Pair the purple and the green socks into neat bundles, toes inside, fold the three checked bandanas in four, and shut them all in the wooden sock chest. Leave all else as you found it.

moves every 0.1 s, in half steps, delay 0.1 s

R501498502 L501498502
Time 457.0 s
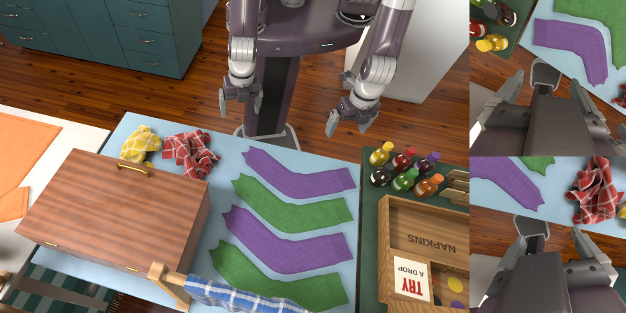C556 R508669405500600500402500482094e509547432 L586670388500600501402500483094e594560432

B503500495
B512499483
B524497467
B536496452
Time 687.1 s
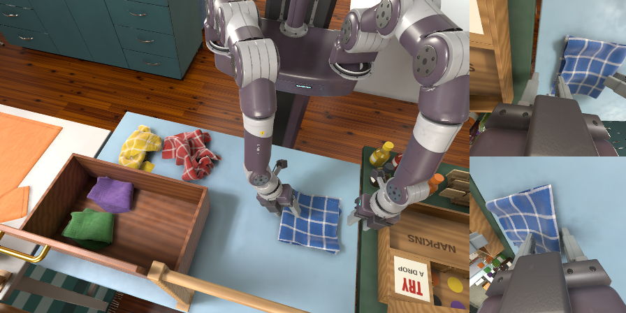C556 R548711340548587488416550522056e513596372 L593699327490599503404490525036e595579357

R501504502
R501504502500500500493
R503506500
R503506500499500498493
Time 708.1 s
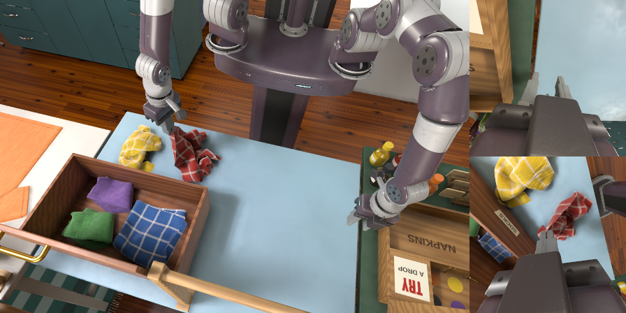C556 R455671386498600497554504584002e474554416 L593699327490599503404490525036e595579357

R532412472494482502500
R533416471493482504500e540458537
R536416469490482504500
R538416467487482503500
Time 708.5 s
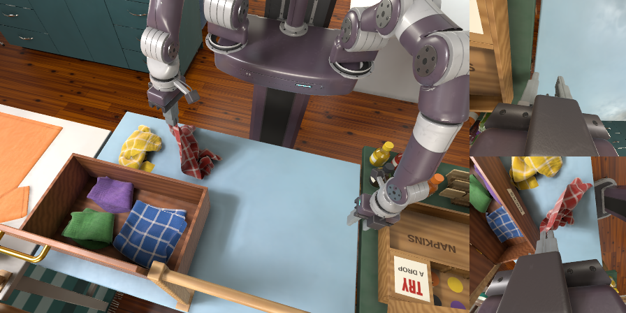C556 R463650379495599490542511590002e486542427 L593699327490599503404490525036e595579356

R539418469485482505500
R540416470485482505500
R543418470485482505500
R545420469487482503500
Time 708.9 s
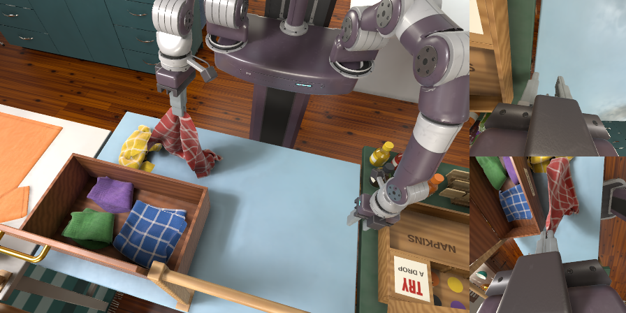C556 R472633372493598479530522593002e493537438 L593699327490599503404490525036e595579356

R548420466484480503500
R548420466483480502500
R551420467483480502500
R553422467483480502500
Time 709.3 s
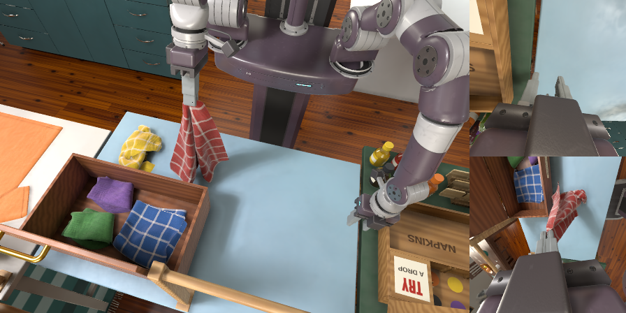C556 R481619366494595469518532593002e495535445 L593699327490599503404490525036e595579356

R555424466480480501500
R558426466480480501500
R561428466480478501500
R564430463479478500500
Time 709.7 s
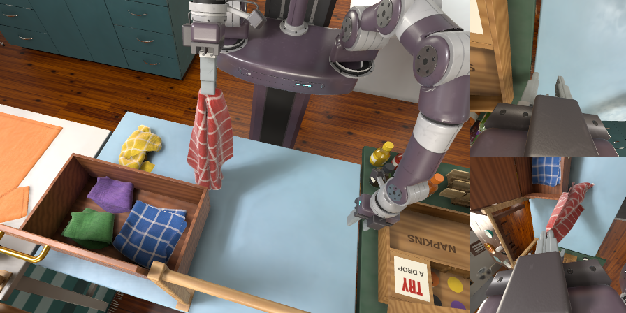C556 R493604359497590456504544590002e496533450 L593699327490599503404490525036e595579356

R564434463479480497500
R565438465479480497500
R562446467480482499500
R548460476485486498500
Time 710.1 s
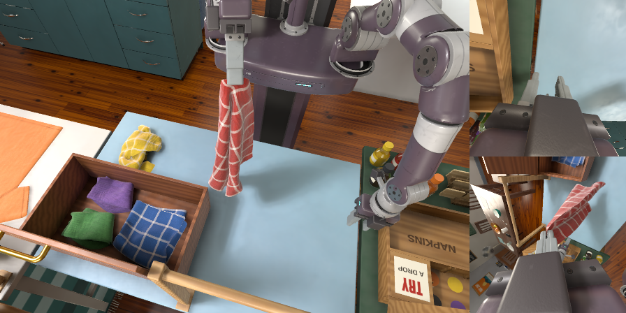C556 R508590350506582443491557581002e496532451 L593699327490599503404490525036e595579356

R532472485489490496500
R515484493
R504494499497498500500
hold
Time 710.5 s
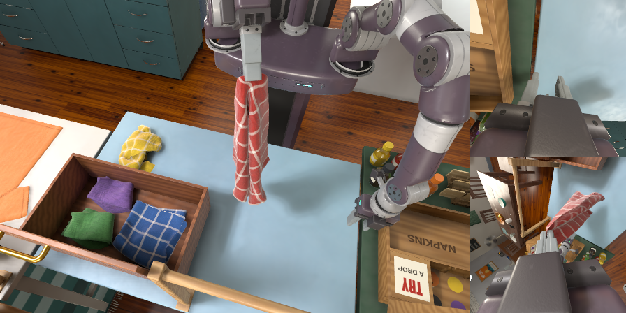C556 R512586348509579439488561578002e496532451 L593699327490599503404490525036e595579356

hold
hold
hold
R498498504
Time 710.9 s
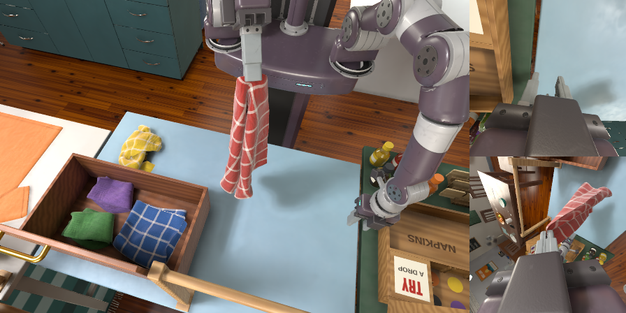C556 R512586348509579439488561578002e496532451 L593699327490599503404490525036e595579356

R495500504
hold
hold
hold
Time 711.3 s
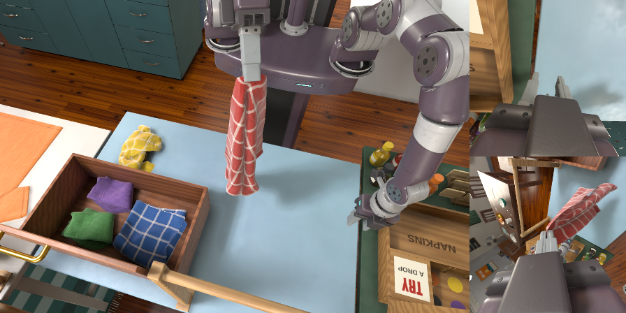C556 R512586348509579439488561578002e496532451 L593699327490599503404490525036e595579356

hold
hold
R500498503
hold
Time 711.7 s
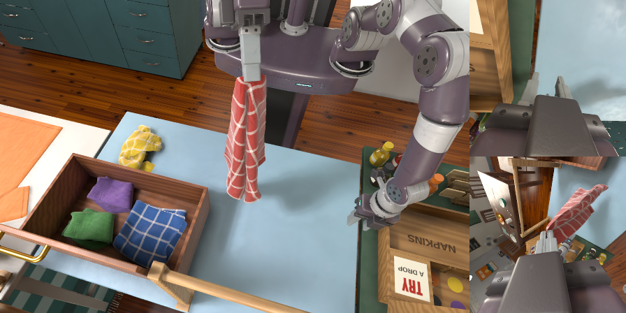C556 R512586348509579439488561578002e496532451 L593699327490599503404490525036e595579356

hold
hold
hold
hold
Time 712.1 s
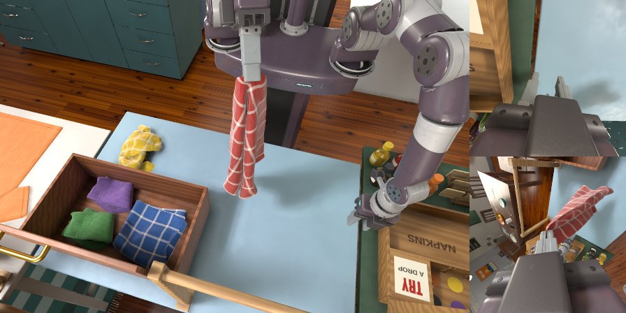C556 R512586348509579439488561578002e496532451 L593699327490599503404490525036e595579356

hold
hold
hold
hold
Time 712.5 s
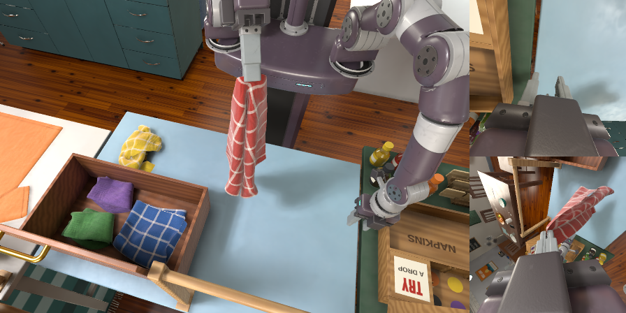C556 R512586348509579439488561578002e496532451 L593699327490599503404490525036e595579356

hold
hold
hold
hold
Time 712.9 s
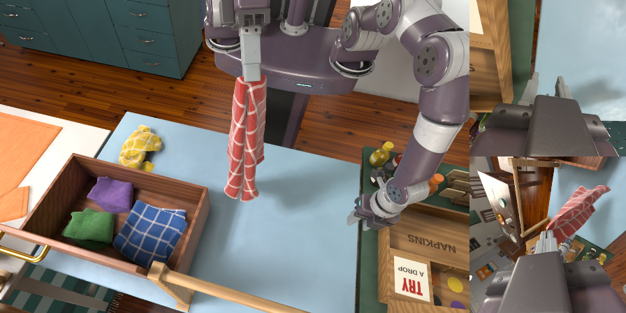C556 R512586348509579439488561578002e496532451 L593699327490599503404490525036e595579356

hold
hold
hold
hold
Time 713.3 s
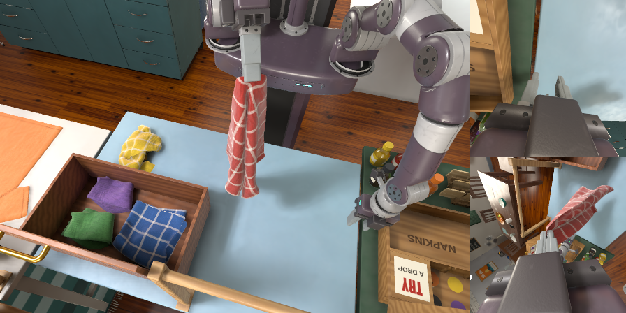C556 R512586348509579439488561578002e496532451 L593699327490599503404490525036e595579356

hold
hold
hold
hold
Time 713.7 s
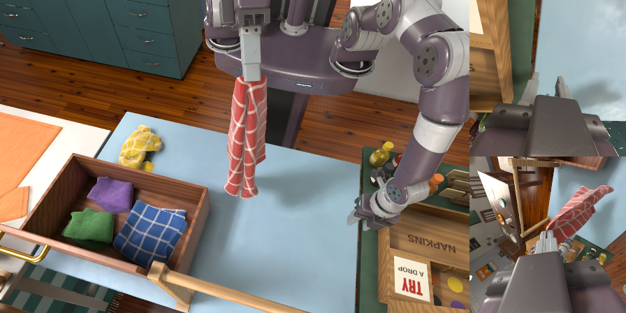C556 R512586348509579439488561578002e496532451 L593699327490599503404490525036e595579356

hold
hold
hold
hold
hold
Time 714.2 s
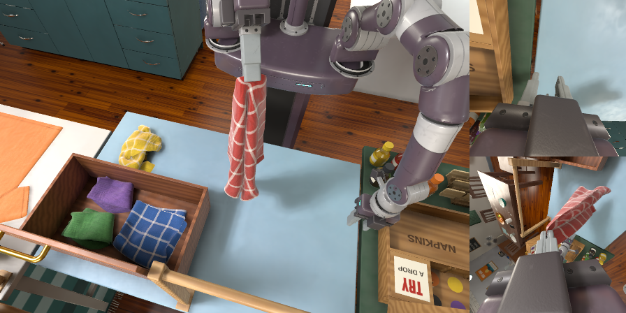C556 R512586348509579439488561578002e496532451 L593699327490599503404490525036e595579356

Re500498500 Le499506508
Re500496500 Le499510517
Re500496500 Le498512523
Re500496500 Le497514524
